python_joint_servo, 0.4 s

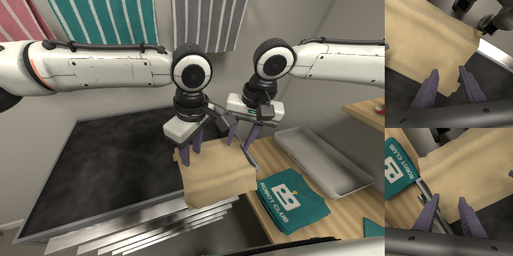R joints 109 50 -99 118 103 -89 -84, 391 -197 1034, 0 0 -100, 50 87 0, 42. L joints 104 7 -92 99 104 -88 -43, 366 -38 1036, 0 0 -100, -72 70 0, 44. Torso joints 402. Base. Head -8 45. Camera 150 -11 1373, 70 -10 -71, -14 -99 0
right.servo_j([1.901, 0.869, -1.734, 2.052, 1.803, -1.556, -1.459])
right.gripper.move(0.042)
left.servo_j([1.823, 0.130, -1.610, 1.726, 1.814, -1.529, -0.758])
left.gripper.move(0.044)
torso.move(0.402)
base.move(0.000, 0.000, 0.000)
head.move(-0.139, 0.787)

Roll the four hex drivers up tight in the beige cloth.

right.servo_j([1.901, 0.816, -1.747, 1.970, 1.799, -1.547, -1.243])
right.gripper.move(0.049)
left.servo_j([1.826, 0.119, -1.629, 1.641, 1.822, -1.530, -0.586])
head.move(-0.139, 0.784)
